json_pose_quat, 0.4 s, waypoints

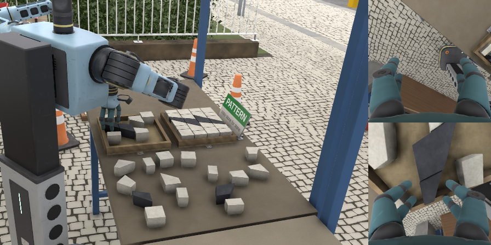R 296 49 891, 0 0 -100, -89 -46 0, 64, tips 19 -41 131, 19 39 131, -19 36 131, -19 -36 131. L 352 405 1090, 0 0 -100, 0 -100 0, 112, tips 19 66 131, 19 -66 131, -19 -66 131, -19 66 131. Base. Camera -761 -1058 1646, 74 52 -44, 60 -80 7
{"right": {"position": [0.296, 0.049, 0.891], "rotation": [0.001, 0.856, -0.517, 0.000], "gripper": 0.064, "thumb": [0.019, -0.041, 0.131], "index": [0.019, 0.039, 0.131], "middle": [-0.019, 0.036, 0.131], "ring": [-0.019, -0.036, 0.131]}, "left": {"position": [0.352, 0.405, 1.090], "rotation": [0.002, 1.000, 0.000, 0.001], "gripper": 0.112, "thumb": [0.019, 0.066, 0.131], "index": [0.019, -0.066, 0.131], "middle": [-0.019, -0.066, 0.131], "ring": [-0.019, 0.066, 0.131]}, "base": [0.000, 0.000, 0.000]}

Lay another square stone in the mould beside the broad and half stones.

{"right": {"position": [0.300, -0.015, 0.918], "rotation": [0.000, 0.863, -0.506, 0.001], "gripper": 0.077, "thumb": [0.019, -0.047, 0.130], "index": [0.019, 0.047, 0.131], "middle": [-0.019, 0.046, 0.131], "ring": [-0.019, -0.046, 0.131]}}
